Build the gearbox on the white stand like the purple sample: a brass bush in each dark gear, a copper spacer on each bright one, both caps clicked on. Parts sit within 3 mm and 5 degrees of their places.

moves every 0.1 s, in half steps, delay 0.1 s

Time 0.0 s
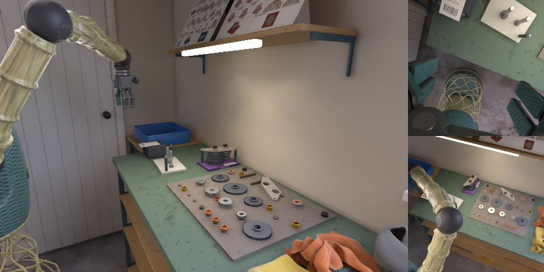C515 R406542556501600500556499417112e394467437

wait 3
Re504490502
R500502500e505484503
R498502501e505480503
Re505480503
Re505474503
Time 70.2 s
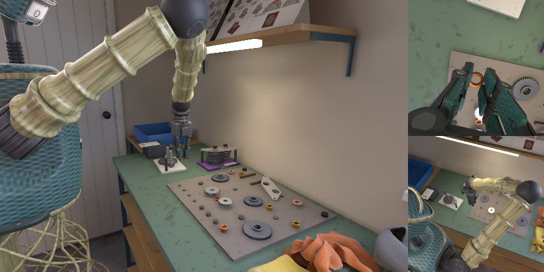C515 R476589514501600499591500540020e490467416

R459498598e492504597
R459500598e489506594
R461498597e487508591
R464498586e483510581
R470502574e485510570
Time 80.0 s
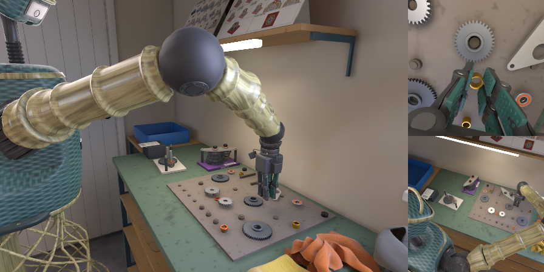C515 R556604456501600501591499541019e496495365

R430476575498500501500e503472539
R427478578e503472542
R427478578e504476543
R427478578
R428478580
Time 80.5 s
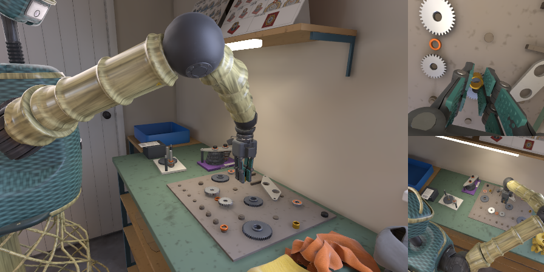C515 R536598477501600500591499540019e496487377

R427480581e503474557
R427480581e503478557
R428478580e500476560
R428478577e498474564
R427478578e496476565
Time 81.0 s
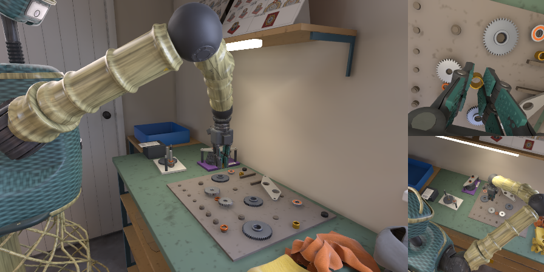C515 R517593499501600500591500540018e496479394

R428478580e496478568
R428482580e493480570
R427484578e491480574
R427486578e490484576
R427490578e489486579
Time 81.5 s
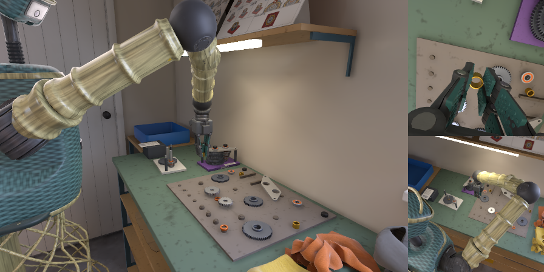C515 R497588520501600500591499540018e494473415

R427494581e486490581
R427498581e485492582
R425500579e483496584
R427498578e480496583
R428498580501500502500e478498583
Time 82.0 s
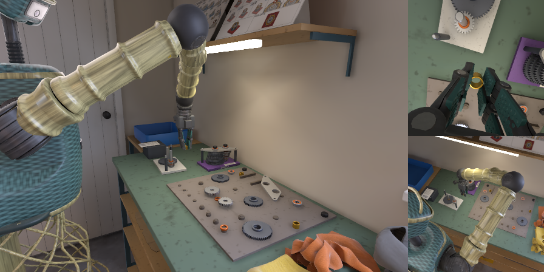C515 R478587540501600500591499540018e490471434

R428500580e473500584
R428500577e471502581
R433500570e471504572
R441500561e475506564
R456508547e481508552
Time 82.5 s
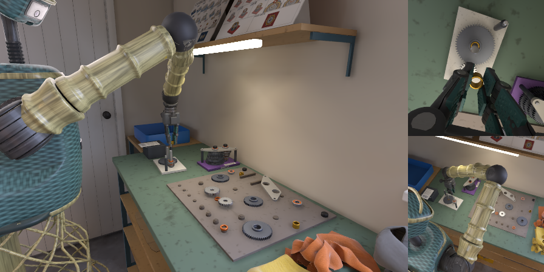C515 R458587562500600500591500540018e481471460

R468516534e486512540
R482520520
R495520507
R500512500
hold
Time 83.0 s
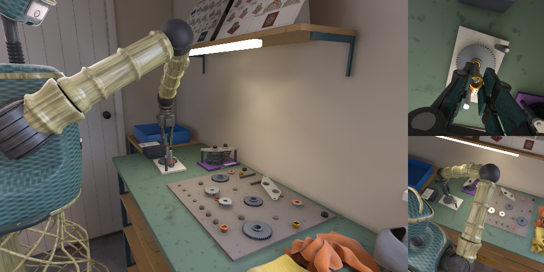C515 R454592567500600500591500540018e479474466

hold
R499504498
R499508498
R500510500
R500508500
R502508499
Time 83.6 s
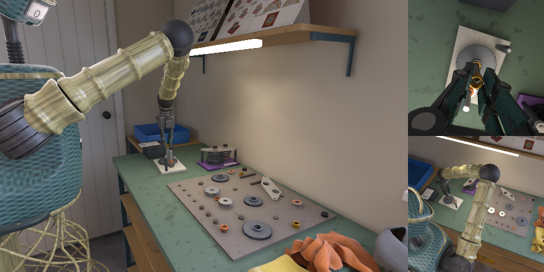C515 R454594567500600500591500540018e479475467

R502508499
R500504500
hold
hold
R498518501
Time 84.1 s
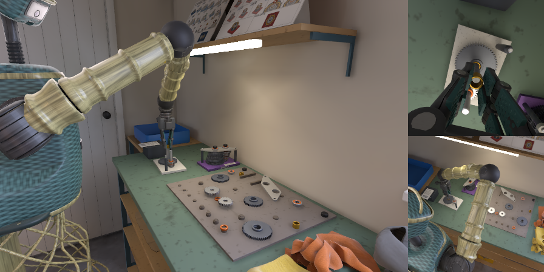C515 R454595567500600500591500540018e479475467

R498540501e507522512
R498554501
R500556500
R499548498
R500534500
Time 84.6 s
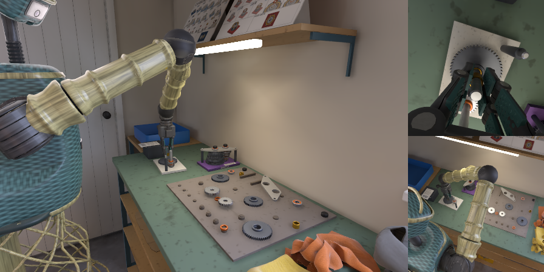C515 R454608567500600500591500541018e480482472

R500522500
R498512501e505514503
Re504508499
R499502498
hold
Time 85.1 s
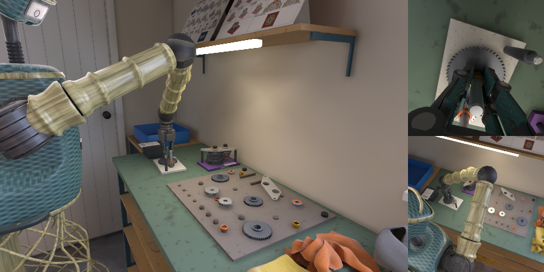C515 R454611567501600500591499541018e481484473

hold
R500502500498500501511
hold
hold
hold
R500494500
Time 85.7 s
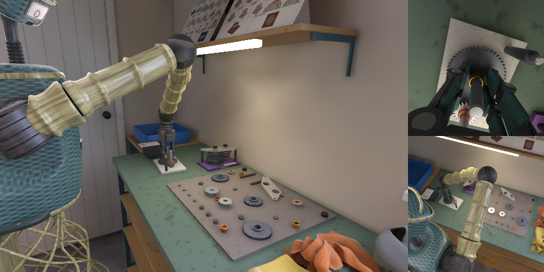C515 R454611567500600500591500541030e481484473

R500476500
R500452500
R499426498e494462474
R500414497e495458468
R505422493e498462466
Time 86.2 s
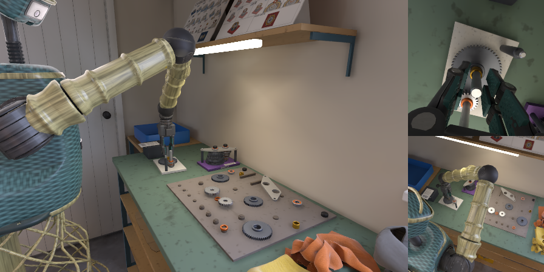C515 R454602567500600500591500540030e480478469

R512440483500500500517e502470462
R525466458e512478449
R539488434e522486435
R549500418e529490422
R553502410e528492415
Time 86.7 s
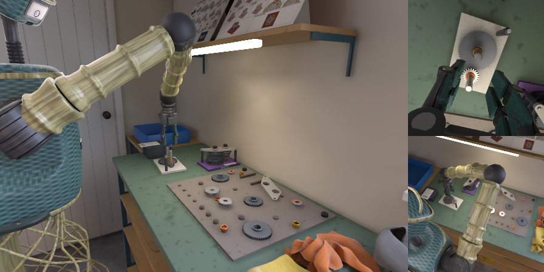C515 R460588556500600500591500540047e484470452

R555502409e526492412
R555502409e523496409
R556502408e520498408
R556504408e518500408
R556502410e513502409
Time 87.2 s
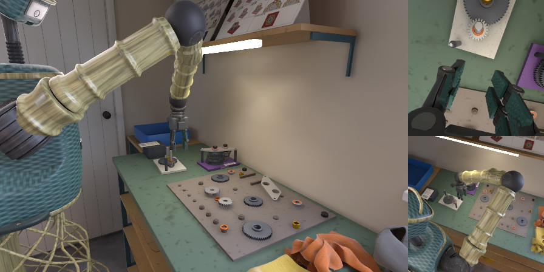C515 R476589531500600501591500540047e490469426

R556502410e510504409
R555504409e508506408
R555508409499500498500e505510408
R555512409e503514409
R556510410e501516409
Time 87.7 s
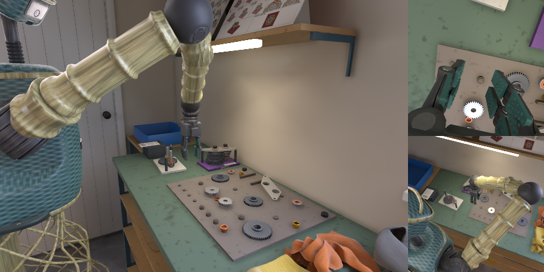C515 R490590508500600501591500541047e492471404

R556512410e497518412
R555514409e494520414
R555514409e491520414
R556514410e488522416
R556514410e487526418
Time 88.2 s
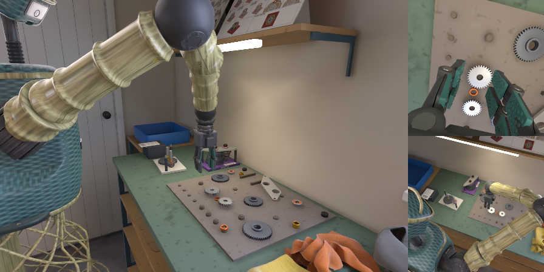C515 R505594483500600501591500541047e492476379

R556514410e484526420
R556514410e481526423
R553514410e480528426
R553512410e479528430
R556514410e477530431
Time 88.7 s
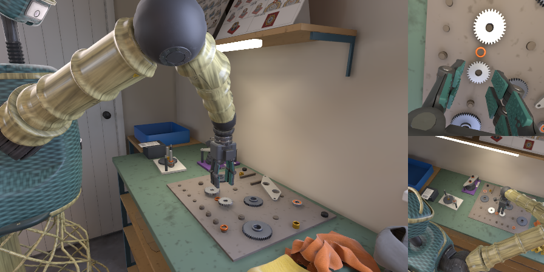C515 R522598455500600501591500541047e486486352

R556514410e476532437
R556512410e476530442
R553512413e477528447
R551512420e480528454
R542512432e484522464
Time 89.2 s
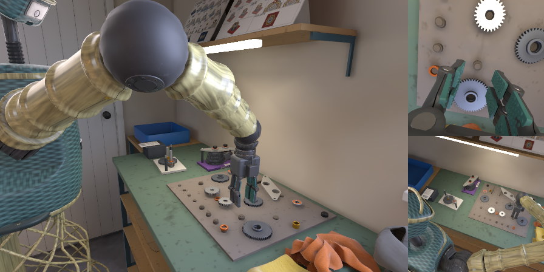C515 R537602430499600501591500541047e479495336

R531508446e486516473
R522504464e490510482
R513502479e495506491
R506500492
hold
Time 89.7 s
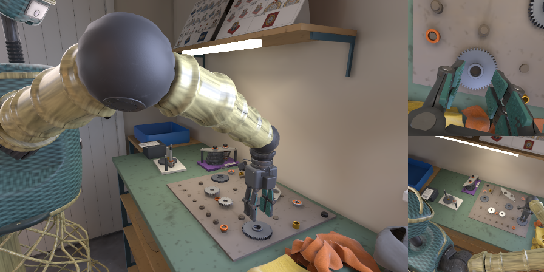C515 R544604419499600500591500541047e477498331

hold
hold
hold
R500498503
hold
hold
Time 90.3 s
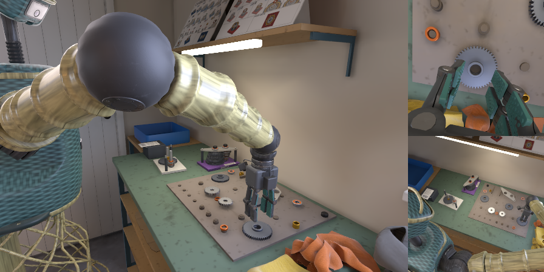C515 R544604419500600500591500541047e477498331

hold
R496516501
R494532502
R497540503
R498538501
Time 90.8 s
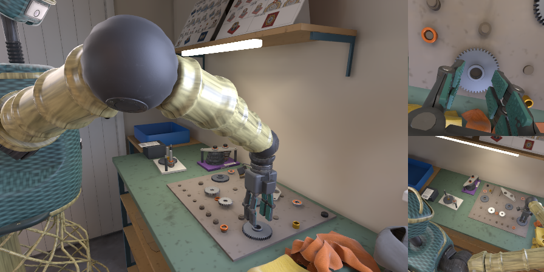C515 R543608419500600500591500541047e478498332

R498530501
R497522500e504514499
R498514501
R498506501
hold
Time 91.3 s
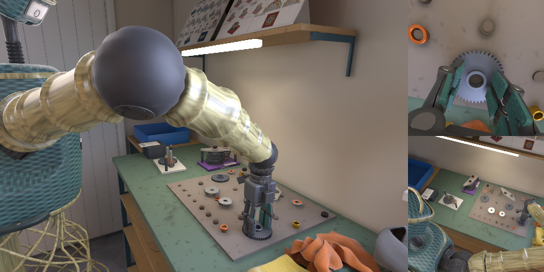C515 R543615419500600500591500541047e480501334

R498500501499500498460
R498498501500500500460
R498498501500500500460
R500500500500502500490
R500500500500502500490
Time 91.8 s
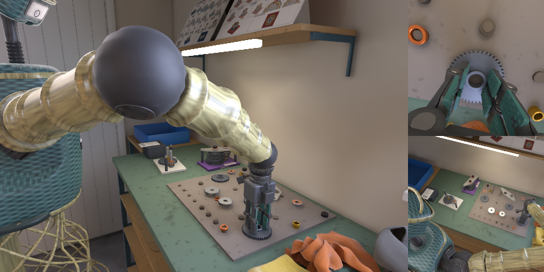C515 R543615419500600500592500540031e480501334

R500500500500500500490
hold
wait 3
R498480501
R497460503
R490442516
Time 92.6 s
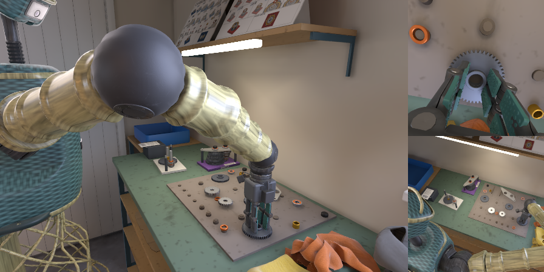C515 R543612419500600500592500540031e479500333

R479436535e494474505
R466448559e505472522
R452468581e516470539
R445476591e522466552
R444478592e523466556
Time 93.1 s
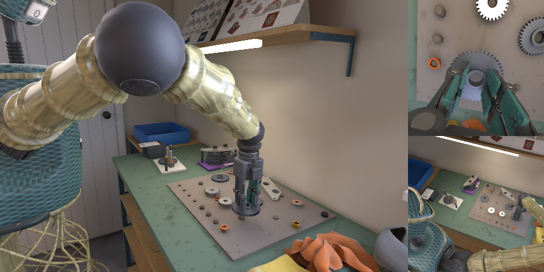C515 R535601433500600500592500540021e480493338

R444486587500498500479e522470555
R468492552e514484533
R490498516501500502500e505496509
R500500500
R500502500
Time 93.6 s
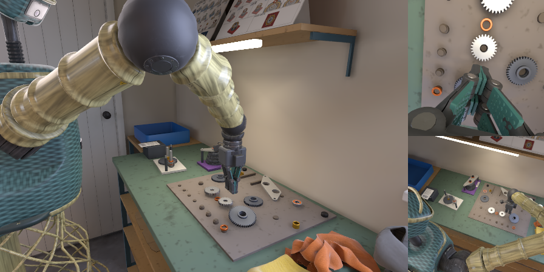C515 R526598447500600500591500541000e484487349

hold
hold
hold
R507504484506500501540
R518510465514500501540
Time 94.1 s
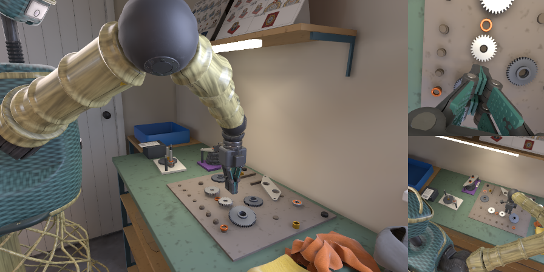C515 R527599447500600501591500541003e484488347

R525512448520500502540
R529514440521500504522
R527514447520500502500e465562423
R521512459517502502500
R514508470511502501500
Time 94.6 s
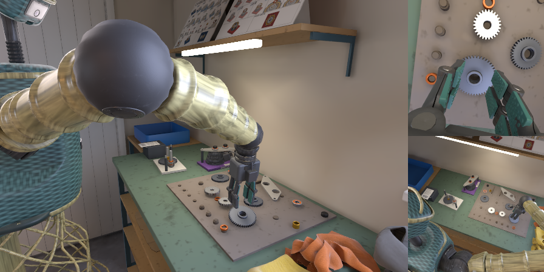C515 R533602434498598518591495540046e477500330

R509504482506500501500
hold
hold
R498498501500500500500
hold
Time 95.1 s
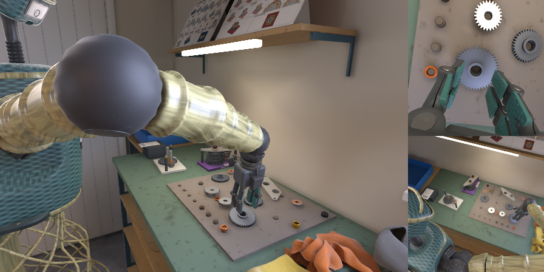C515 R535603431497598522592494540046e474505324

R500502500
R498518507
R496536514
R497542513
R498538510
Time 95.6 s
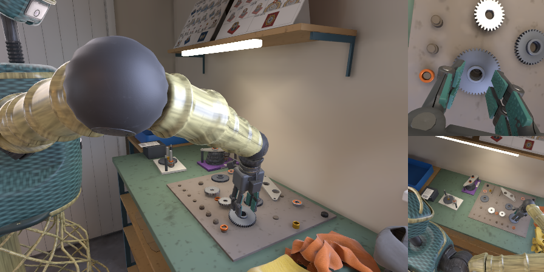C515 R534610432497598522592494540046e476505327

R498522507500500500500
R498510504
R498502501
hold
R500498500500500500460
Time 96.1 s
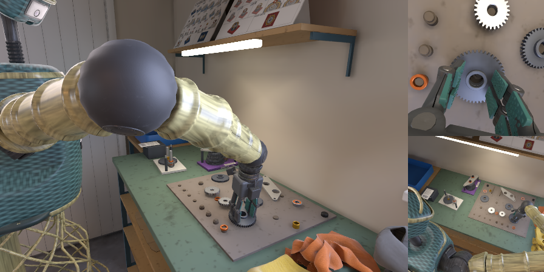C515 R534613433496598522592494540046e478505329

R500498500500500500460
R498500501500500500460
hold
R498500501
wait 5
R498482501
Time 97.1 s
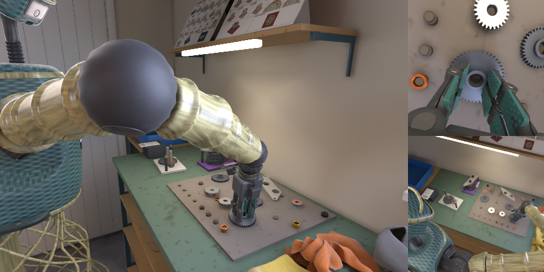C515 R534613433496597522592494540032e478505329

R497462503e491494492
R491444515e491486495
R481436531e495478504
R466448556497500500500e510468525
R452466578e524460548
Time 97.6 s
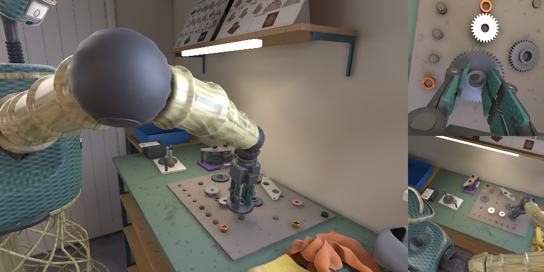C515 R530601439497598521592495540032e477500330

R449476589497498500500e529456561
R445478591497498500500e531456570
R444478592496498498500e531454576
R445478591496498498500e529454582
R444478590496500501500e526456582
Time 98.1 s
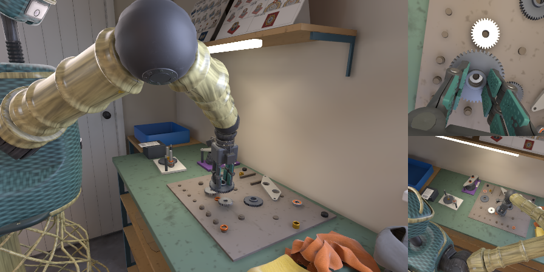C515 R516596464498599517591495541032e486487350

R445476591496500501500e524458586
R444478590e521460592
R445478591497498500500e516462593
R445478591497498500500e515464597
R445478591497500500500e510466598
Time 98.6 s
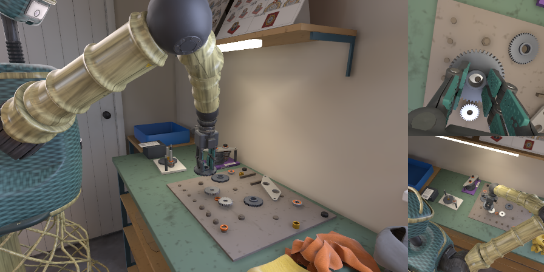C515 R501591489498599513591497542032e491476376

R447478590496500498500e506468599
R446480588496498498500
R444482590497498500500
R444484590497500500500e497480601
R445488591497500500500e497488603
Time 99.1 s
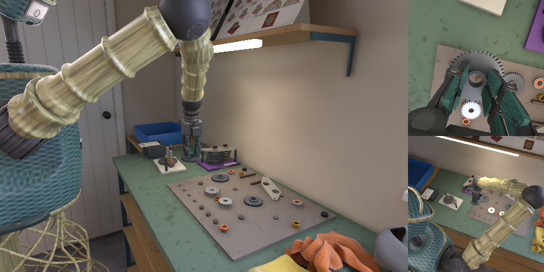C515 R487587511499600509591497542032e491469399

R445492591497498500500e492490604
R445494591497498500500e487492604
R445496591497500500500e482496605
R444496590497500500500e481502603
R444498590496498498500e477502601
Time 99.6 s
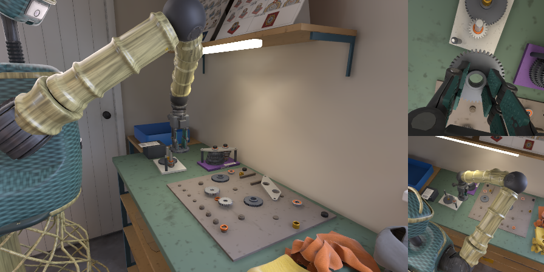C515 R472586536499600505590499543032e488466429

R445496591497498500500e473504600
R446496588497500500500e472508595
R451496579497500500500
R458500568497498500500
R469506554
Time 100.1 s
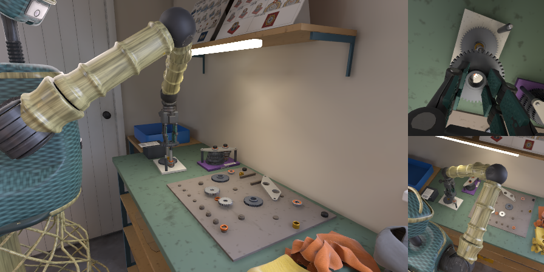C515 R457586562500600500590500544032e479468459

R476514537e489516543
R488518520e497516525
R495518507e500512513
hold
hold
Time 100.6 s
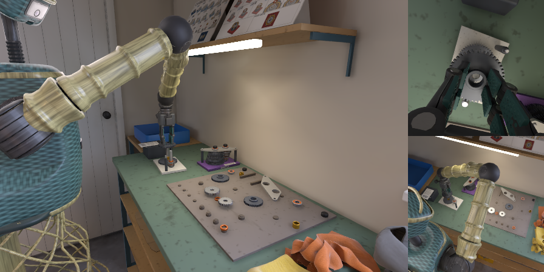C515 R454591567500600500590500544032e478472466

R499496498
hold
hold
hold
R502496499
hold
